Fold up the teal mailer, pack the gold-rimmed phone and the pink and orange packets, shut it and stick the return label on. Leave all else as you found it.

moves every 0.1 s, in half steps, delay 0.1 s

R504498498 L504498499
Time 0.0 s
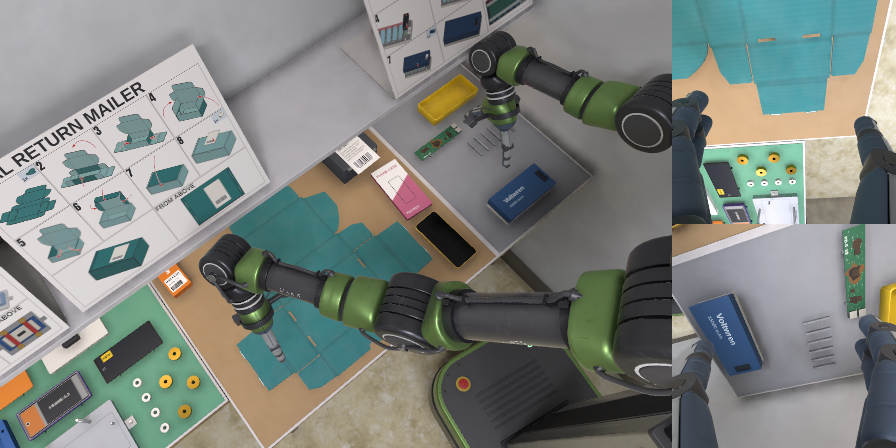C567 R583773421500600500453500588126t500425646i512574647m488574647e630689376 L453773310500600500547500412126t500575645i512426647m488426647e523697295

R508508501503490508500 L517502522502508502500
R515522506511476521500 L538510558506522503500
R523534507516462532500 L560514587511534507500
R529534506519454536500 L574514601513540506500
R536526499520450534500 L584512600515542506500
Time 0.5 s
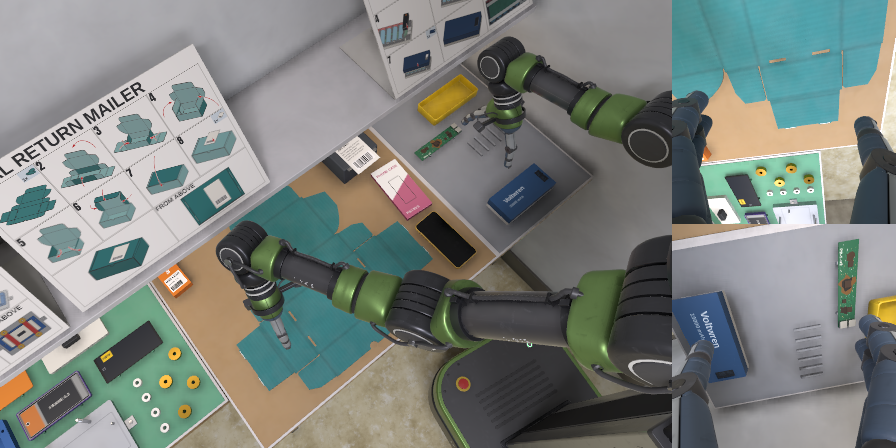C567 R584776422491599504444492582126t500425646i512574647m488574647e635694372 L457775318499600503538503408126t500575645i512426647m488426647e529700297

R539518493522450531500 L589512595515542506500
R545510486524448527500 L592510589515542506500
R550502479523446523500 L596508584515544506500
R555494473525444519500 L601502580515544506500
R560488466524444515500 L606500573515544506500
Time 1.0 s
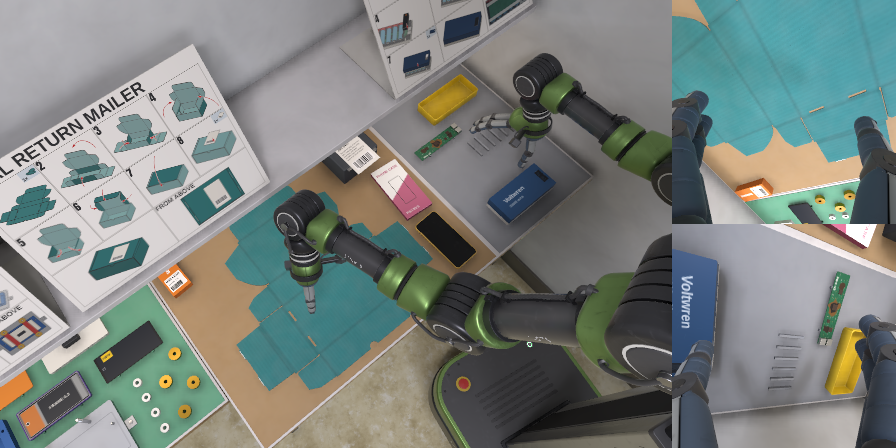C567 R593780421464593510421464549126t500425646i512574647m488574647e650708357 L478778340497599515504515401126t500575645i512426647m488426647e545708297

R566482461526444511500 L613496566513544504500
R571476457525444509500 L617492560513546504500
R576468452525444505500 L620488553515546504500
R582462447526444501500 L621486545515548504500
R585454443526444495500 L622482537515548504500
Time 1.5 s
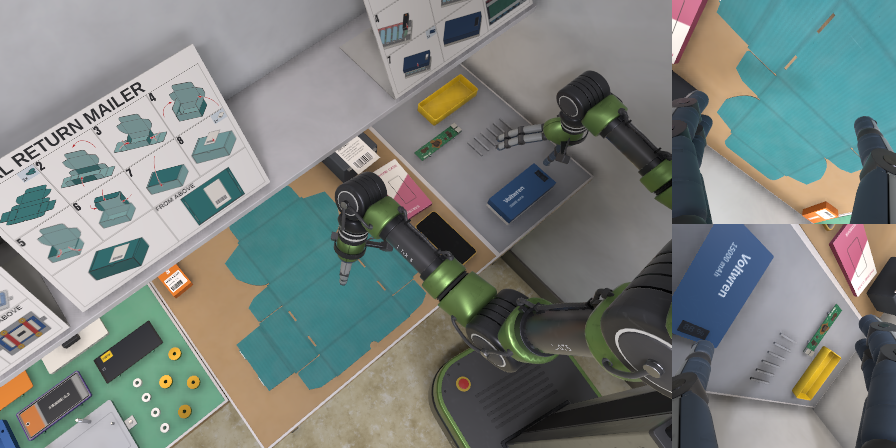C567 R607775412453588509412452505126t500425646i512574647m488574647e666716339 L502777354500597525471524407126t500575645i512426647m488426647e562714292

R587450440525444491500 L623478528515548504500
R587446442525446489500 L624474520515548504500
R587444442525450487500 L625470512514548502500
R569454455519462488500 L626466504514550502500
R541472473 L625462496514550502500
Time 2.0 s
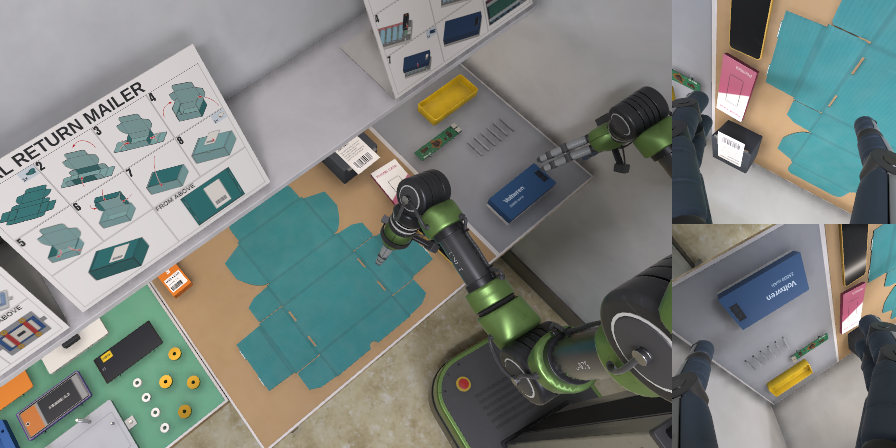C567 R626764400456589507416461462126t500425646i512574647m488574647e680717318 L528771360507594533440531426126t500575645i512426647m488426647e575717280

R515488488503492496500 L622458488514550502500
L617454483514550502500
L591462484512540502500
L555476489
R502500498 L521490493
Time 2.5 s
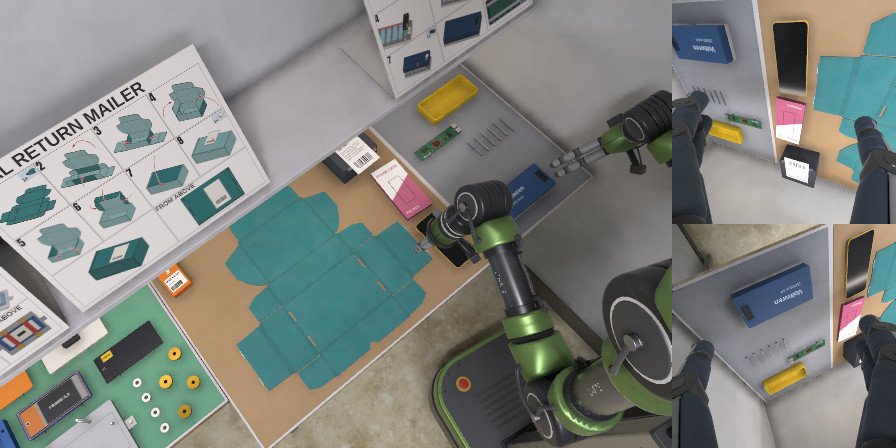C567 R629762398458590507417465456126t500425646i512574647m488574647e683716313 L552763358517591538418534454126t500575645i512426647m488426647e581716263

hold
hold
hold
B499503501
B498510503
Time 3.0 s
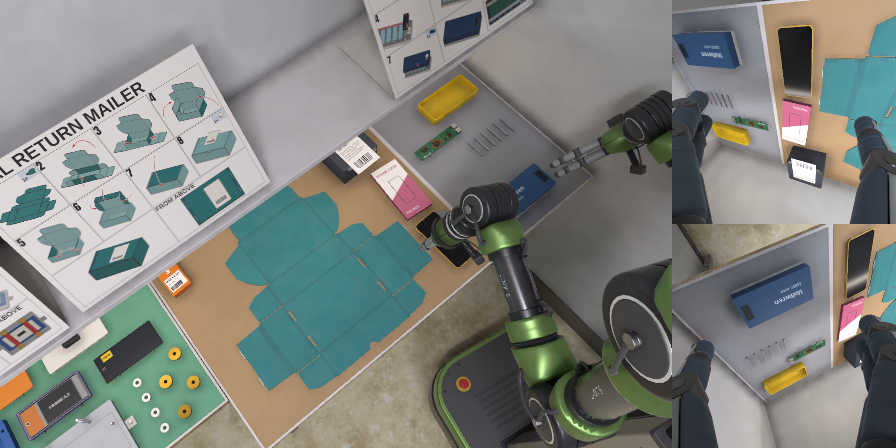C567 R629762398458590507417465456126t500425646i512574647m488574647e683716313 L554762358518591539417535456126t500575645i512426647m488426647e581716261

B496520505
B494530508
B491540511
B489548514
B488555515
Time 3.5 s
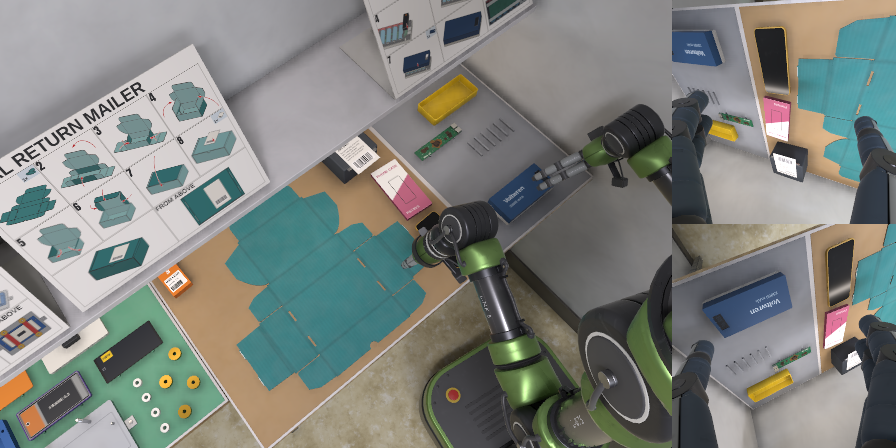C567 R615762389458590505419465454126t500425646i512574647m488574647e673716307 L541762346516591539418535454126t500575645i512426647m488426647e573716252

B487560517
B486564518
B485567519
B485568519
B485567518
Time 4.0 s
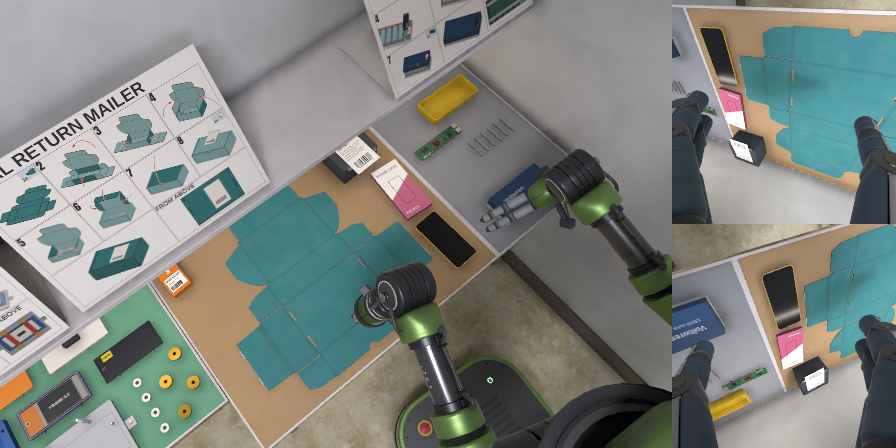C567 R587762367457590503421465449126t500425646i512574647m488574647e647716288 L515762321514591540421535449126t500575645i512426647m488426647e550716227

B486564518
B487561517
B488555516
B489548513
B491540511
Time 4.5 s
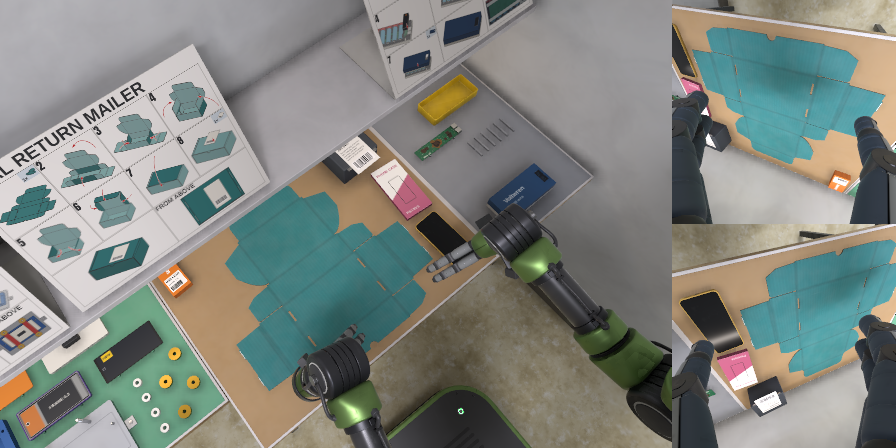C567 R556762341458591501425465444126t500425646i512574647m488574647e622716266 L487762290512590541425535445126t500575645i512426647m488426647e529716200

B493532509
B496522506
B498511503
hold
hold
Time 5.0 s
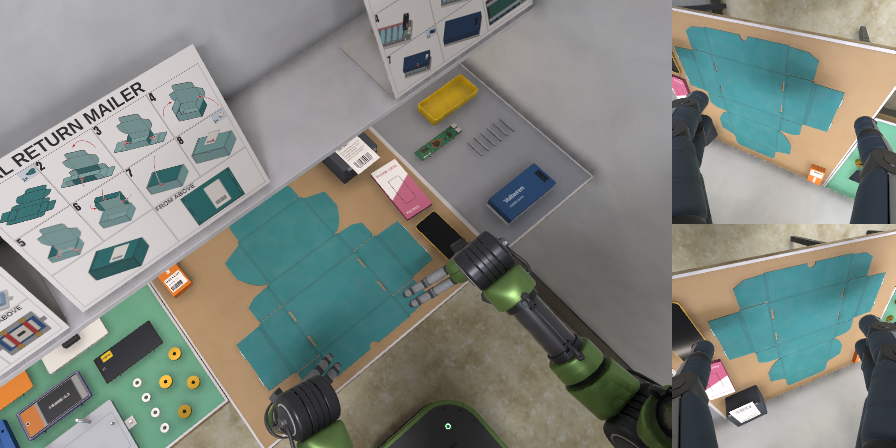C567 R542762329458591499426465442126t500425646i512574647m488574647e611716256 L475762276511590541426535442126t500575645i512426647m488426647e520716187

hold
hold
hold
hold
hold
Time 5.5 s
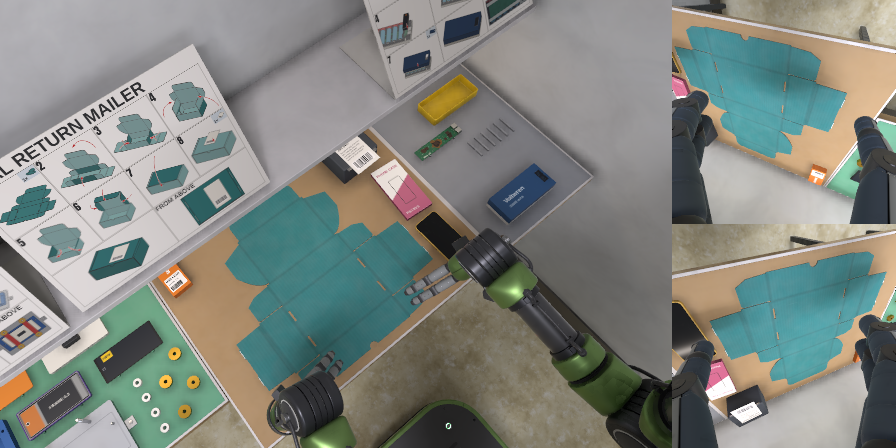C567 R543762330457590499426465442126t500425646i512574647m488574647e611716256 L476762277511591541426535442126t500575645i512426647m488426647e520716187

hold
hold
hold
R502504498 L502504498
R502516498e500518500 L502516498e500518500
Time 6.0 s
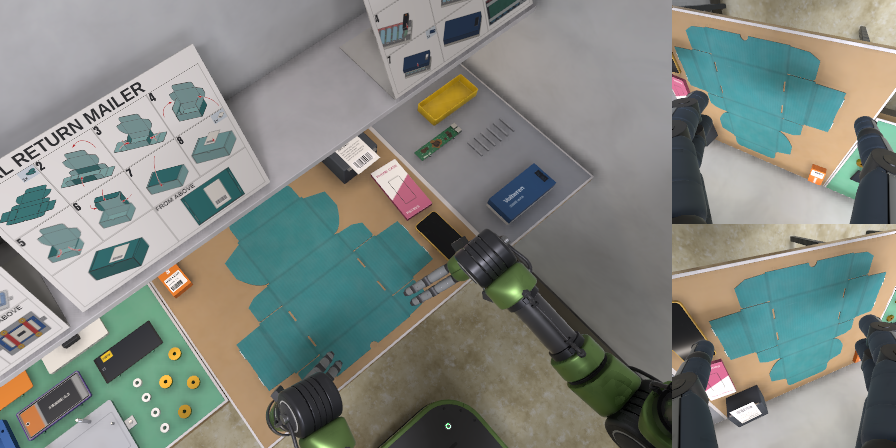C567 R543762330457590499426465442126t500425646i512574647m488574647e611716256 L476762277511591541426535442126t500575645i512426647m488426647e520716187

R502536498e500536500 L501536496e500536500
R502554498e500552500 L502554498e500552500
R500564498e500554500 L500564498e500554500
R500562498e500552500 L500562500e500554500
R502554498e500552500 L502554498e500552500
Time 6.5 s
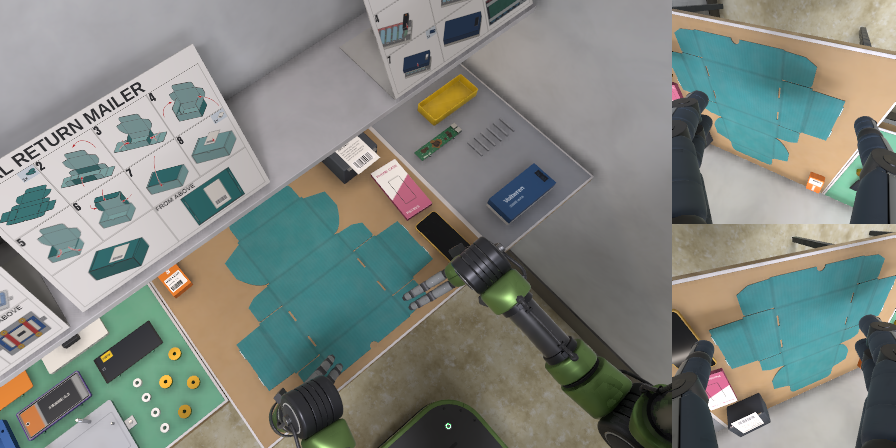C567 R543772330457590499426465442126t500425646i512574647m488574647e611723256 L476772277511591541426535442126t500575645i512426647m488426647e520723187

R502550498e500552500 L502550498e500552500
R502544498e500552500 L502544498e500552500
R502530498e498546502 L502532498e498546502
hold
hold
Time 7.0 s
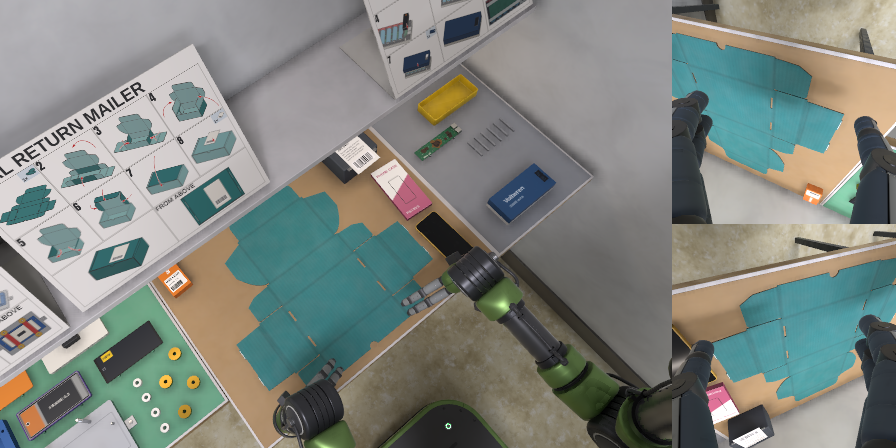C567 R543781330457590499426465442126t500425646i512574647m488574647e611734256 L476781277511591541426535442126t500575645i512426647m488426647e520734187

hold
hold
hold
R475514525504502499500 L484512532501498504500
R449526555506504499500 L467526569501496506500
R427538578508504499500 L454536597501496508500
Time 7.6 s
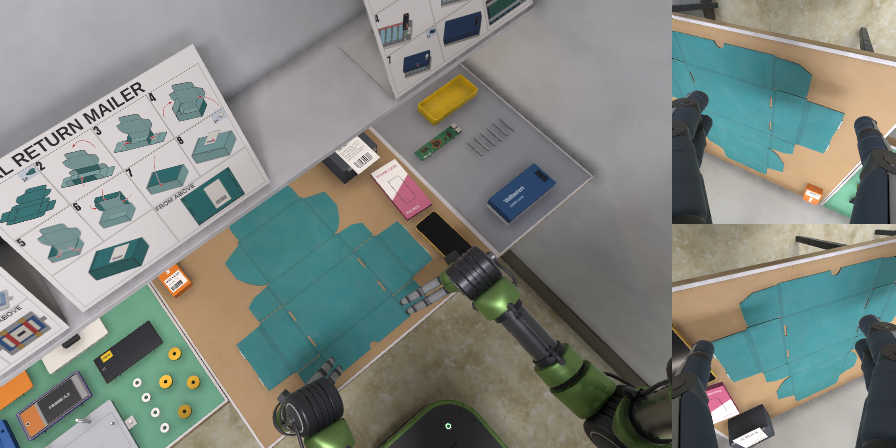C567 R541783331458591500426466442126t500425646i512574647m488574647e610735257 L475783279509591541426534442126t500575645i512426647m488426647e520736188

R420540585508504499500 L449540605501496508500
R420540583510504501500 L449540605501496510500
R422538581510506501500 L451538603503494510500
R425536578512506500500 L455536601503494510500
R425536578512506498500 L452536599503494510500
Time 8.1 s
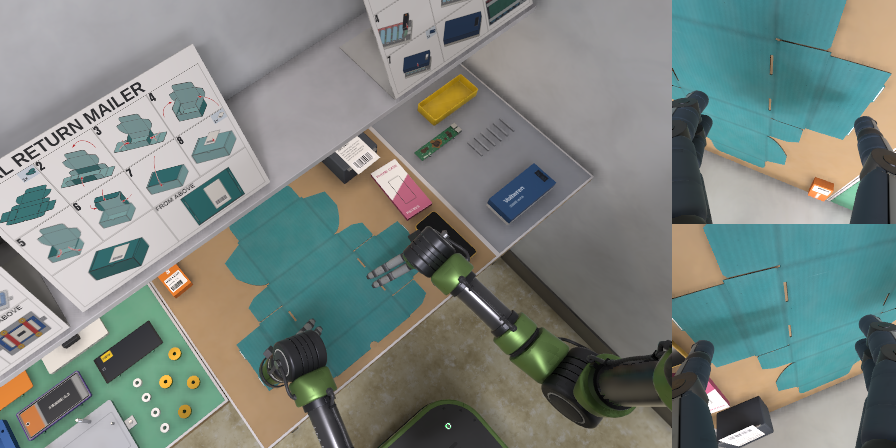C567 R524792350458591507424469443126t500425646i512574647m488574647e596736272 L463792302503591542426530440126t500575645i512426647m488426647e510736208

R423538578510504499500 L453536601501494510500
R422538581510504499500 L451538601501494510500
R424540580510504501500 L451540603501496510500
R429542576510504501500 L456542594503496510500
R448540553508504501500 L469540571
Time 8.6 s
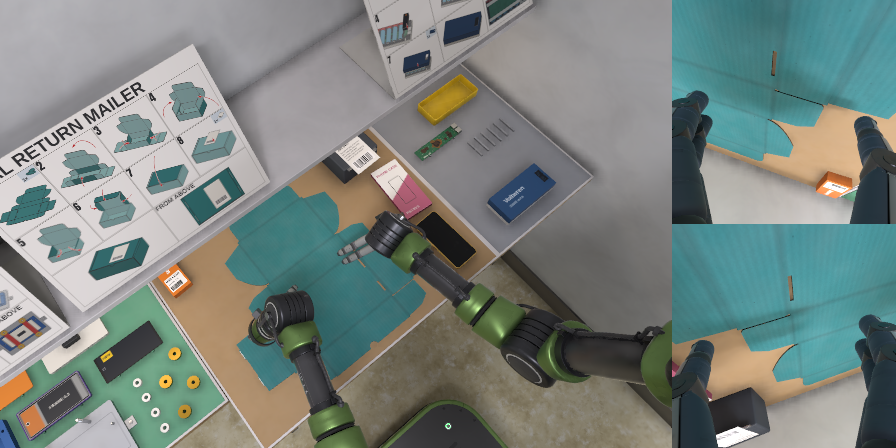C567 R508800367459590515422474443126t500425646i512574647m488574647e580732288 L453800324495590543427526437126t500575645i512426647m488426647e502730230

R469538528 L485538540
R489536506 L496536515
R498534496 L502534502
R501524494 L503524496500500502500
hold
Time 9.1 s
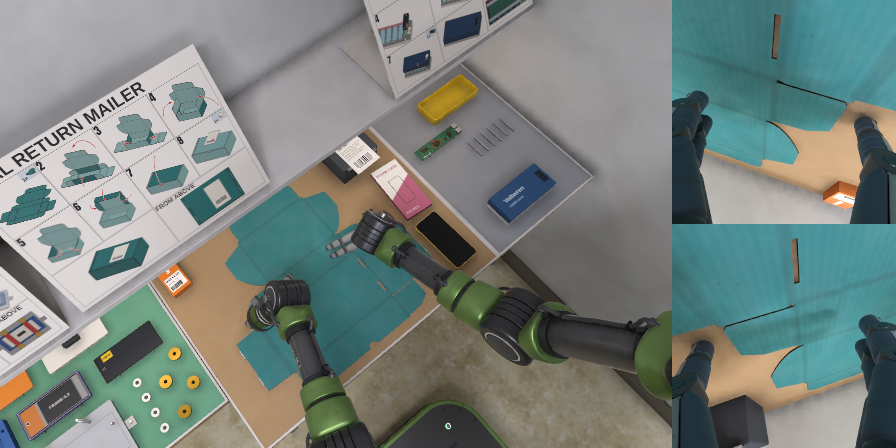C567 R502808373459590518421475444126t500425646i512574647m488574647e570726296 L449808332493590544427525437126t500575645i512426647m488426647e497724243

R502510498
hold
hold
R500508484 L516506496
R498508468 L527506490
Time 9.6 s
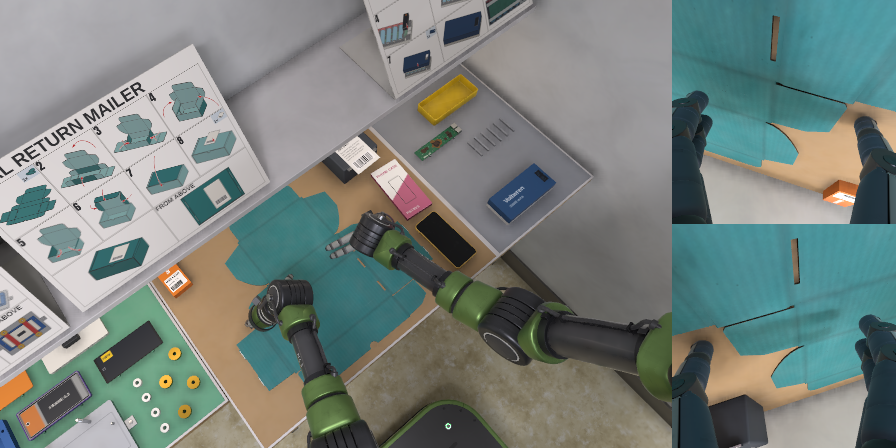C567 R502809373460590520421477444126t500425645i512574647m488574647e569726296 L450809332491590543426523436126t500575645i512426647m488426647e497723244

R503508449 L533506472
R514506434t500504502 L532506450t500497501
R526506422 L533506427501498496500
R535506413t500506503 L537506414t500497501
R543506412 L543506412t500498501
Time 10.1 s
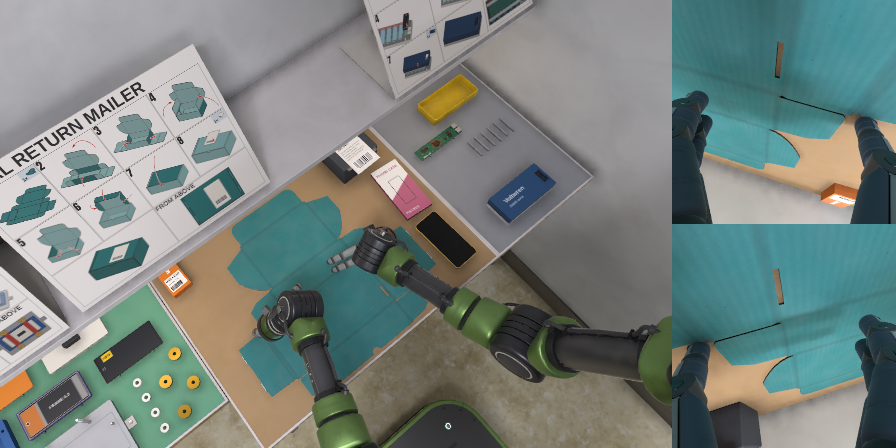C567 R503809362460590520421478443126t500422644i512574647m488574647e574730289 L455809325490590543426522437126t500575645i512426647m488426647e501728236

R549506413t500506502 L549506415
R556508418 L554506418
R557508424 L557508424
R552508435 L550506435t500500501
R542508450 L540506450
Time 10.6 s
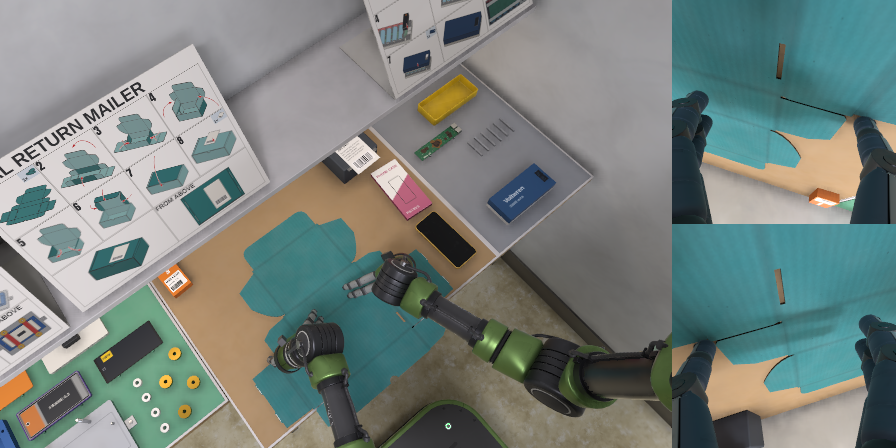C567 R512809347460589520421478443126t500427646i512574647m488574647e588735276 L464809310490590543426522437126t500575646i512426647m488426647e509734217

R526508468t500501501 L526506468
Lt500499500
Rt500499500
R507510493 Lt500498500
hold
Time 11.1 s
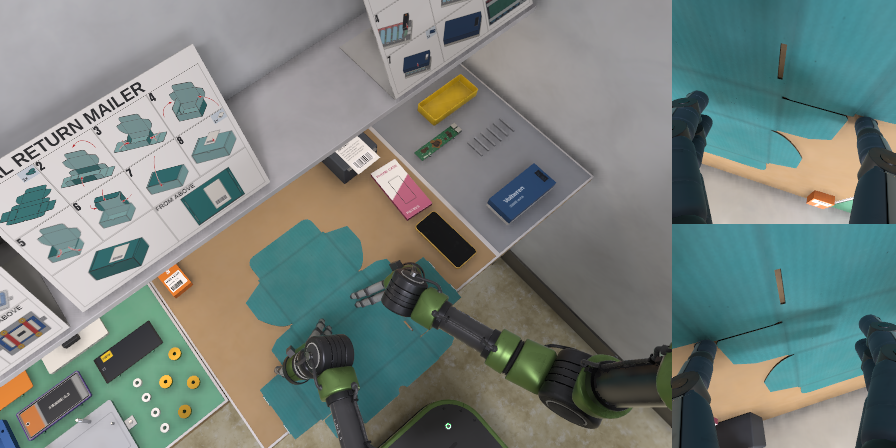C567 R516809342460589520421478442126t500427647i512574647m488574647e594736272 L469809304490590543426523437126t500576645i512426647m488426647e511736210

Rt500499499 Lt500499500
L505506493
Rt500498499
hold
hold
Rt500497499
hold
hold
Rt500497499
Rt500499500
Lt500498501
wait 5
Rt500498499 Lt500497502
hold
R509506495t500502499i500496500m500496500 L505504493t500494501i500504500m500504500
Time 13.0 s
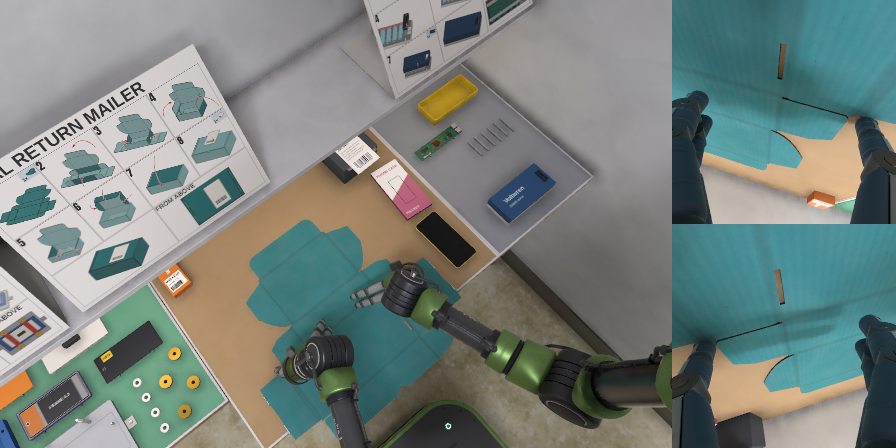C567 R516809342460589520422478442126t500426646i512574647m488574647e594736272 L469809304490590543426523437126t500576645i512426647m488426647e511736210

R509490493t500510499i500488500m500488500 L505490493t500487500i500512500m500512500
R507472495t500511500 L505472493i500512500m500512500
R501456504493504505500t500512500i500490499m500490499 L509456495t500488500i500511500m500511500
R498450514491504507500t500511500i500489500m500489500 L515450492502500498500t500489500i500511500m500511500
R495460525487504510500t500511500i500489500m500489500 L530460486499502496500t500489500i500511500m500511500
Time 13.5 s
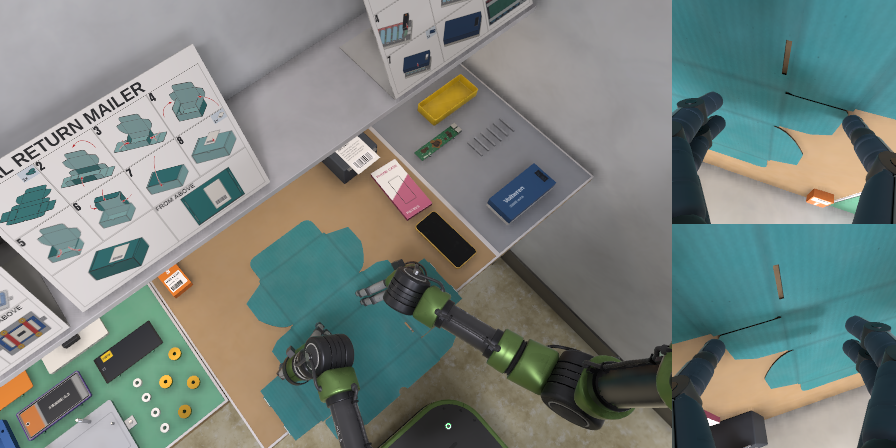C567 R517805341459590518421476444106t500437646i512561647m488561647e595736271 L470805303491590543427524436106t500563646i512439647m488439647e511736208

R494472531483506510500t500511500i500488500m500488500 L544474480499504496500t500489500i500511500m500511500
R490484536481506511500t500511499i500489498m500489498 L553486477499506496500t500498500i500499500m500499500
R491492537481506512500t500511495i500488493m500488493 L557494474499506496500t500491500i500507500m500507500
R493494537481506512500t500512489i500487487m500487487 L557498472499506494500t500498500i500503500m500503500
R493496537481506512500t500513485i500489486m500489486 L559498472499506494500t500496500
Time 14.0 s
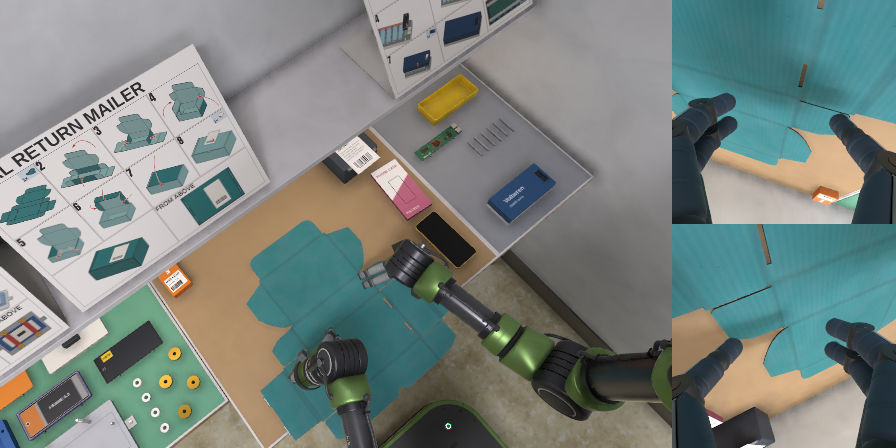C567 R515800348453588510421463450070t500455644i512542644m488542644e591735276 L479800299495590543425525438083t500550646i512450647m488450647e514736202

R493496537481506512500t500508499i500496500m500496500 L559500472499506496500t500494500i500505500m500505500
R493496537481506512500t500501497i500499497m500499497 L559500472499506496500t500480497i500515499m500515499
R493496537481506512500t500503498i500497498m500497498 L559500472499506496500t500495500i500504500m500504500
R491496537481506511500t500514492i500489494m500489494 L559500472499506494500t500506500i500497500m500497500
R490498536481506511500t500501496i500501499m500501499 L559500474499506494500
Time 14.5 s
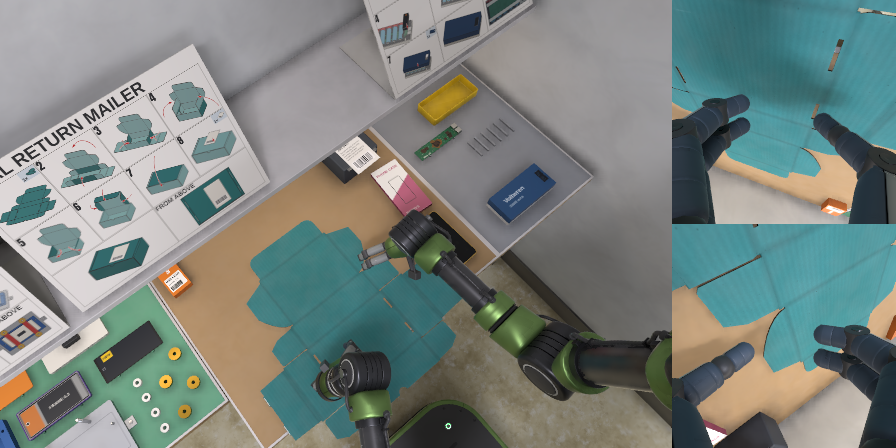C567 R514799355446584501423451459049t500466635i512532635m488532635e586734284 L490800294499590543424527441057t500536645i512461647m488461647e515736195

R492498535481506511500t500507494i500494496m500494496 L559500472499506494500
R493496537481506512500t500494499i500504499m500504499 L559500474499506496500
R493496537481506512500 L559498472501506496500
R491498537481506512500 L559500472499506496500
R489502538481506512500 L559498472499506494500
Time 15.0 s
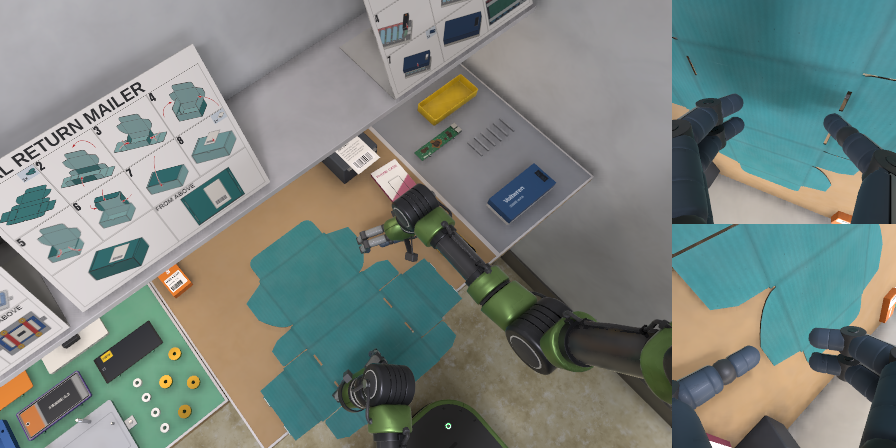C567 R511798364438578491427438471041t500470629i512529630m488529630e582730294 L504800288504590542422529444073t500546646i512456647m488456647e514736189

R487506538483506510500 L559500472499506494500
R487512538485506510500 L557500474499506494500
R484518532 L553506477499506496500
R483522526495502505500 L548512480499506496500
R482526520 L538522485
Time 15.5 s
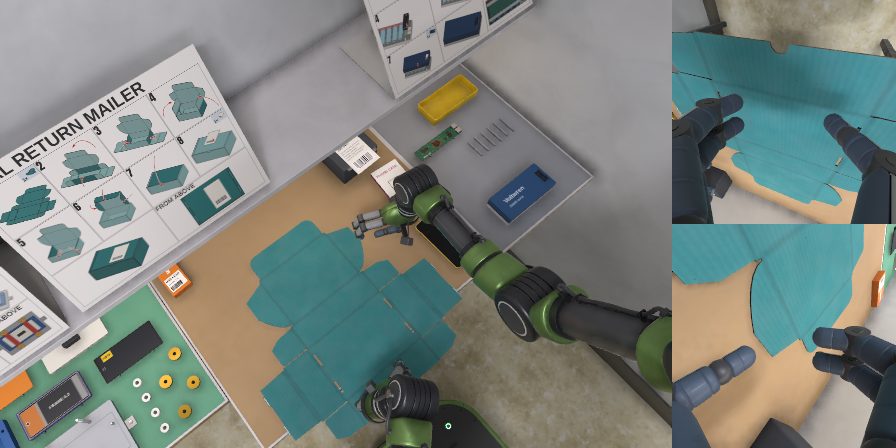C567 R508800371432572484431430482045t500468629i512531630m488531630e577724307 L515800284508590542421532447073t500546646i512456647m488456647e512735184

R484528516 L527526490
R489520509 L516520496
hold
hold
hold
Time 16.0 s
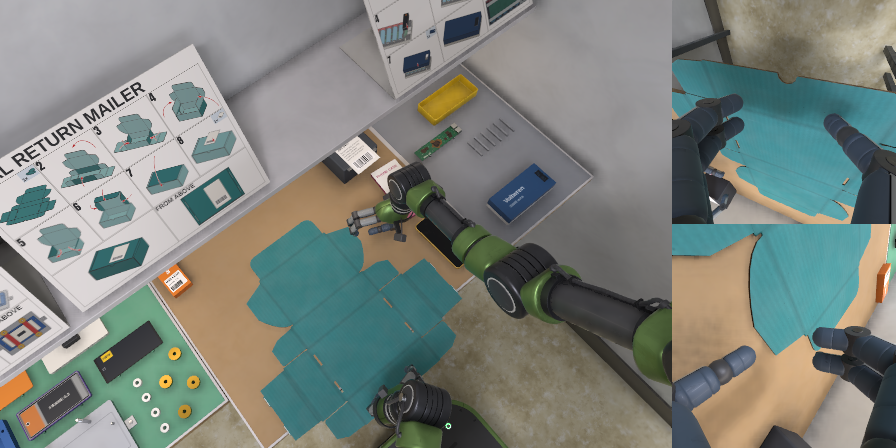C567 R505806375431570483432429483045t500468629i512531630m488531630e572719314 L522804281510590542421533449073t500546646i512456647m488456647e511735184

hold
hold
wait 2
L501498496
hold
hold
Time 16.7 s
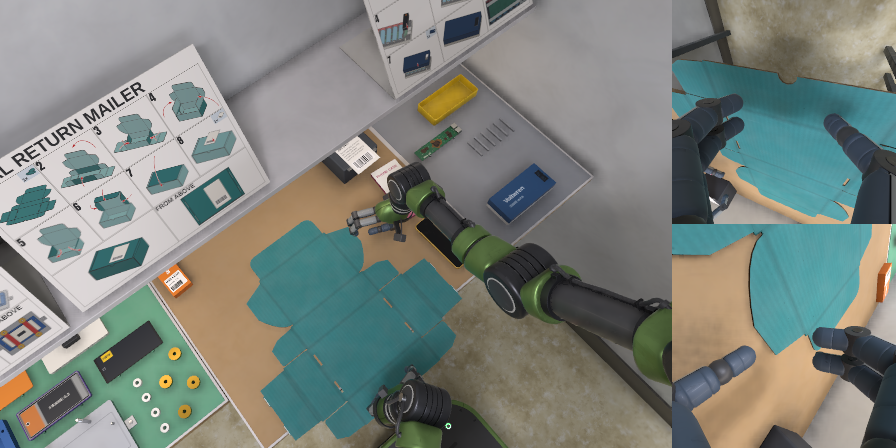C567 R505806375431571484431429483045t500468629i512531630m488531630e572719314 L522804281510590542421533449073t500546646i512456647m488456647e511735184

L500500498
hold
R499498496 L500502500
R498506496 L502510498
R495512495 L502520498
R493514495 L501528496
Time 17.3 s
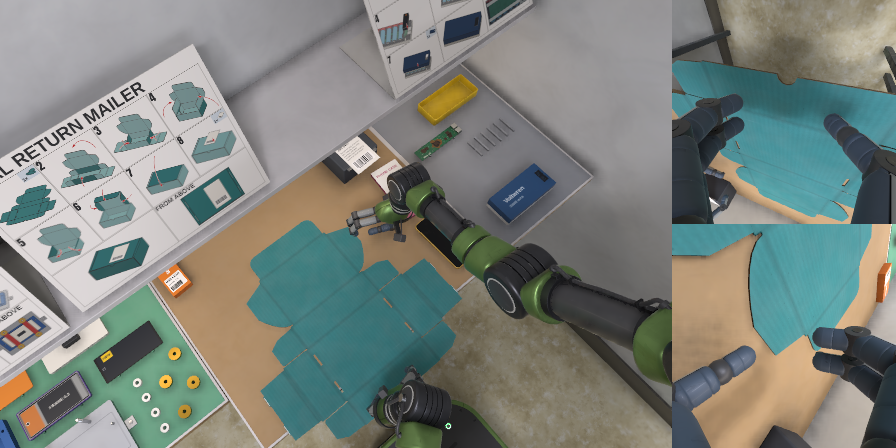C567 R505806375431571484431429483045t500468629i512531630m488531630e572719314 L522805281510590542421533449073t500546646i512456647m488456647e511735184

R489512493 L502532498
R487508494 L501532496
R483506492 L501530496
R472502485 L501522496
R461500477
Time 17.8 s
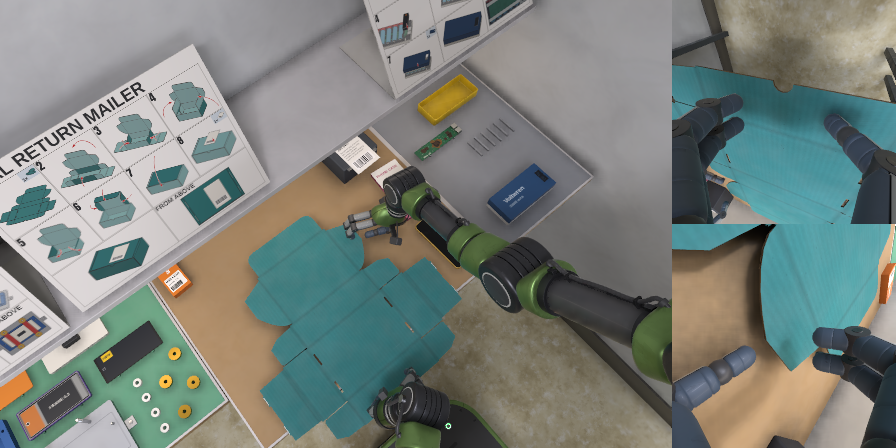C567 R502809374431570484432429483045t500468629i512531630m488531630e570716316 L522811281510590542421533449073t500546646i512456647m488456647e511735185

R452498470
R450498470 L500496498
R465498476 L495476505
R482498486 L487454512500500502500t500501500
L467450528503498510500
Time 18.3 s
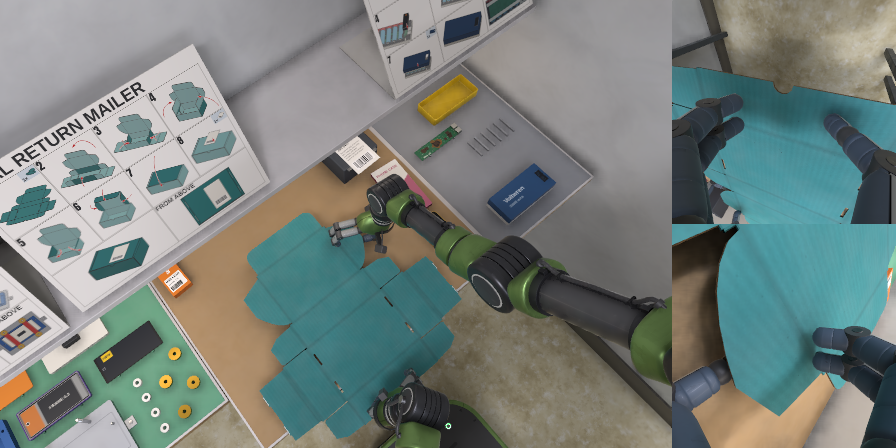C567 R493809369431571484431429483045t500468629i512531630m488531630e565714315 L522812281510590541421533449073t500546646i512456647m488456647e511735185

L445464541507494521500
L426484552510490531500
L414496555513488539500
Rt500500501 L411502558513488541500
L413506558513488541500
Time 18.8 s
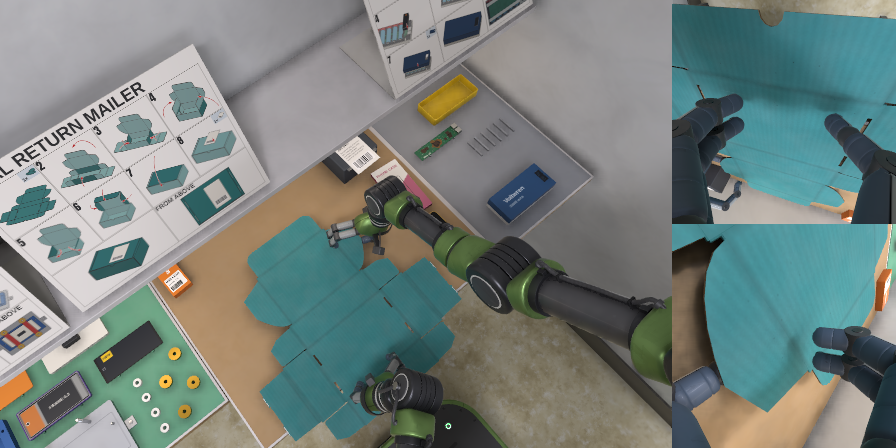C567 R492809369431571484432429483045t500468629i512531630m488531630e564714315 L512805288498589545419525447073t500546646i512456647m488456647e513736190

L424512548511490535500
L440520538510492529500
L465528523
L483532510
L496534501
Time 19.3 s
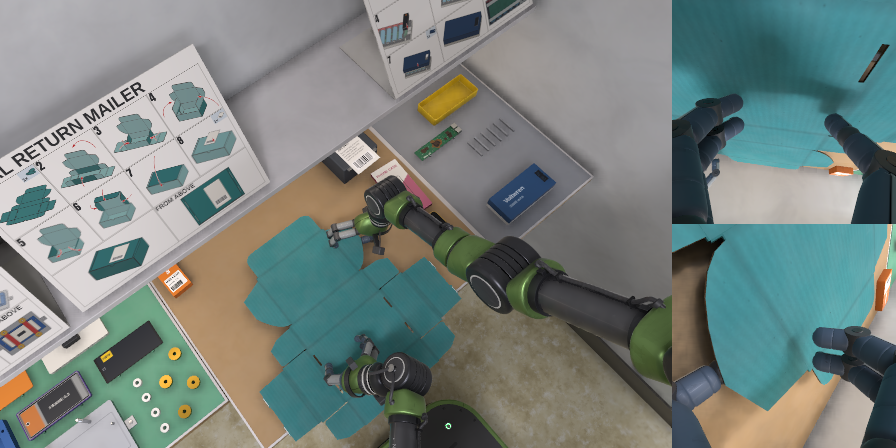C567 R492809369431571484432429483046t500468630i512531630m488531630e564714315 L494808300472581551419508442073t500546646i512456647m488456647e514736199

R501494496 L500534498500500502500
R507476491505494509500t500500499 L502526498
R512456486512488517500 Lt500499500
R520440479517484526500 L499524496i500499501
R525426473522480529500
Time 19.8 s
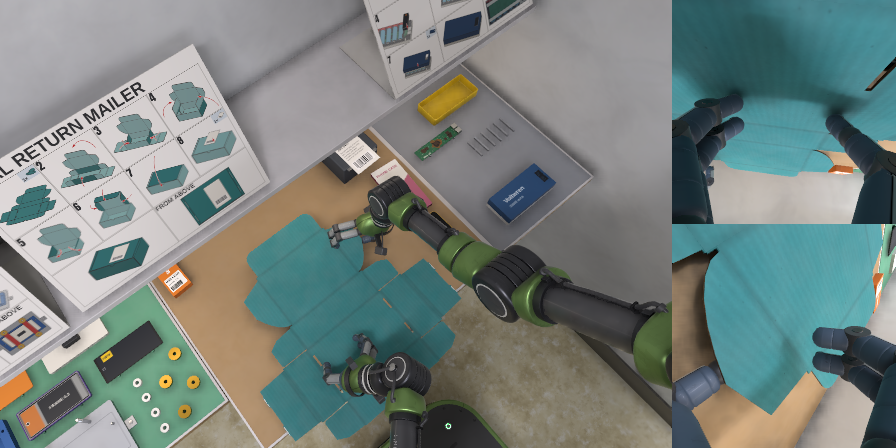C567 R493806368429568483435427479046t500467630i512531630m488531630e568719311 L493811301470580552419507442074t500548645i512456646m488456647e515736201

R531420462524476533500 L499524494t500498501i500498502
R538418455527472535500
R546422448529472535500t500502499 Lt500497501
R551430439529470535500 Lt500497501i500498502
R556440434530470532500t500503499
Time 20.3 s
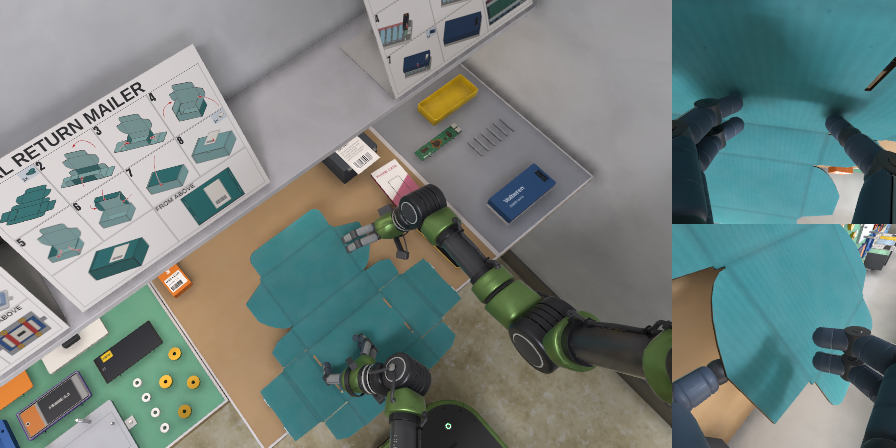C567 R499791361419555481456420459047t500466630i512531630m488531630e585732292 L493811301470580552419507442074t500547645i512456646m488456647e515736201

R559450430530468532500
R563462425530468530500 Lt500497501i500497502
R567472423532468528500t500503499
R566484421532470526500
R568496421533470524500
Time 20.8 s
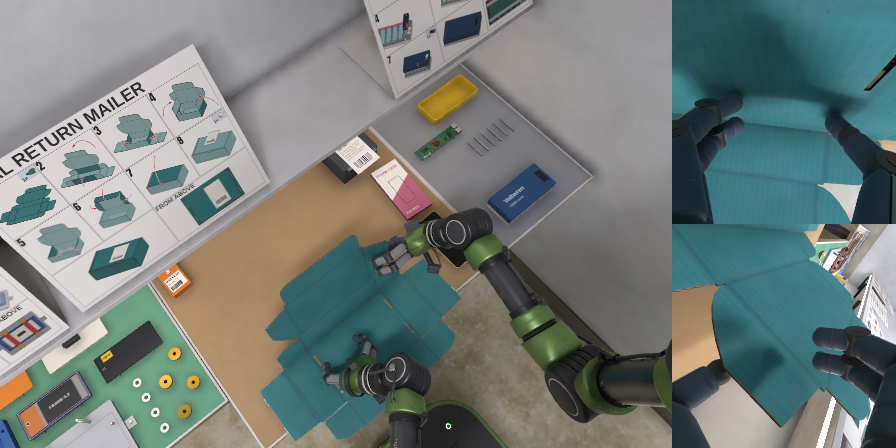C567 R513779344413539471490427432046t500467629i512531630m488531630e598736272 L493811300470580552419507442074t500547645i512456646m488456647e515736201

R566510421531472522500 Lt500496501
R561520426531478520500
R556528432529484518500
R550534437527490519500t500502500 L500526498498500498500
R542532448522496517500
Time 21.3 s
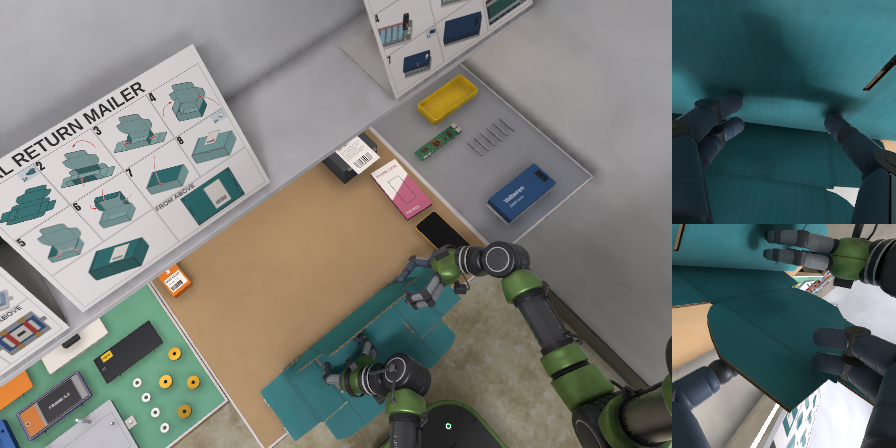C567 R525780329413533464513444418046t500468629i512531630m488531630e606735254 L493811300470580552419507442074t500546646i512455647m488456647e515736201

R526524466516498512500
R505508493504500503500 Li500497502
R476488529487504492500
R451472559474508483500 Lt500496500
R436464579465514476500 L500526498i500496501
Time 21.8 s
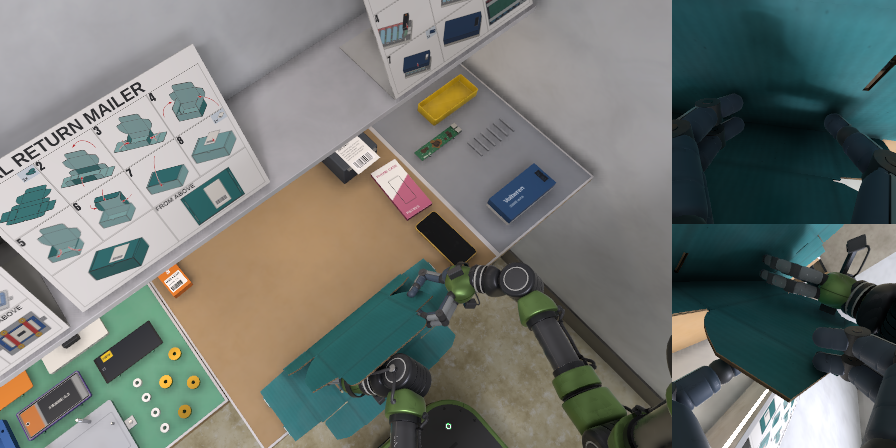C567 R531784322411530465519454413045t500469629i512531630m488531630e607734248 L493811300470580552419507442074t500546646i512455647m488456647e515736201

R430470586464518474500
R429482588464524474500
R431496588465528476500t500499500 L500524498494500497500
R433506587467530476500 L500522500485498492500
R440516584469530476500 L499520504476498487500
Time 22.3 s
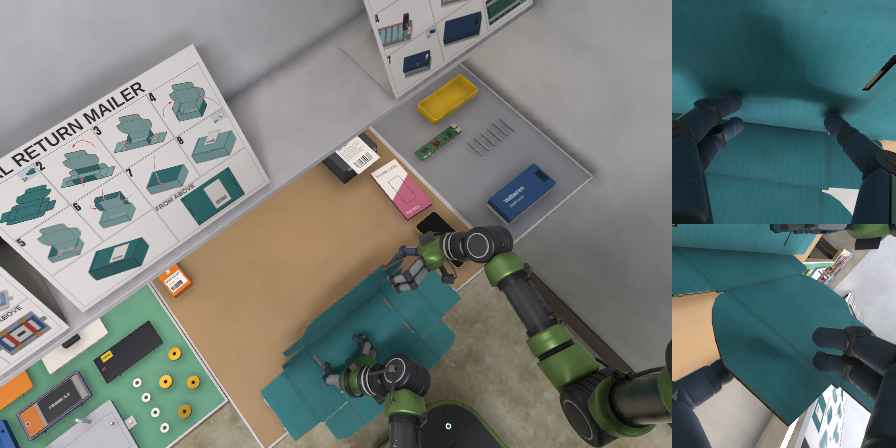C567 R518779338413536467501434425044t500470629i512531630m488531630e601736267 L493811300470580552419507442073t500546645i512455647m488456647e515736201

R450526579473526477500t500499500 L499518504469498482500
R467534575479520479500 L497518504467496482500
R493540573484506482500 L497518504467496482500
R523546568490492483500 L497518504467496482500
R553558550494480487500 L497518504467496482500
